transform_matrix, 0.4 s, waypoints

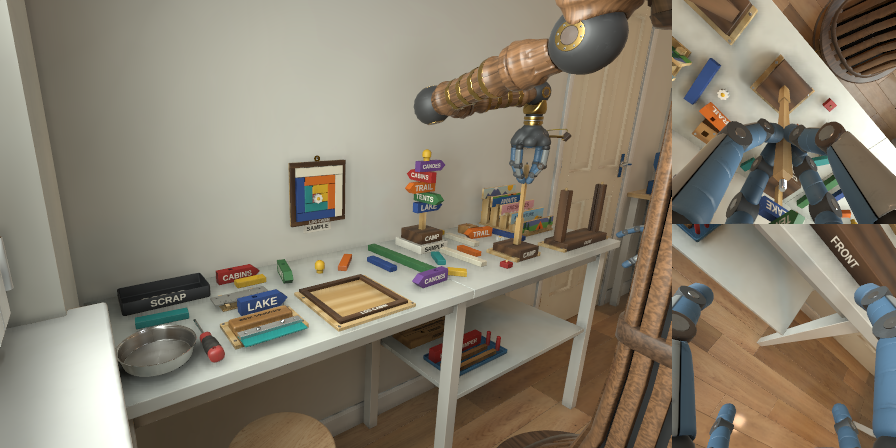R 324 -542 819, 63 9 -77, 12 -99 -1, 195, tips 0 -110 179, 109 0 179, 0 109 179, -109 0 179. L 525 -147 1100, 0 0 -100, -99 -17 0, 7, tips 0 12 179, 13 0 179, 0 -14 179, -13 0 179. Base. Camera -489 990 1309, 89 -37 -26, -39 -92 1
right matrix: 0.767 0.124 0.630 0.324 0.088 -0.992 0.088 -0.542 0.636 -0.012 -0.772 0.819; gripper: 0.195; thumb: 0.000 -0.110 0.179; index: 0.109 0.000 0.179; middle: 0.000 0.109 0.179; ring: -0.109 0.000 0.179
left matrix: 0.172 -0.985 0.002 0.525 -0.985 -0.172 0.000 -0.147 0.000 -0.002 -1.000 1.100; gripper: 0.007; thumb: 0.000 0.012 0.179; index: 0.013 0.000 0.179; middle: 0.000 -0.014 0.179; ring: -0.013 0.000 0.179
base: 0.000 0.000 0.000

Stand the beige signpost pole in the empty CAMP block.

right matrix: 0.766 0.125 0.630 0.324 0.089 -0.992 0.088 -0.542 0.636 -0.011 -0.771 0.819
left matrix: 0.172 -0.985 0.002 0.524 -0.985 -0.172 0.000 -0.147 0.000 -0.002 -1.000 1.080; gripper: 0.000; thumb: 0.000 0.004 0.175; index: 0.003 0.000 0.173; middle: 0.000 0.000 0.171; ring: -0.003 0.001 0.173
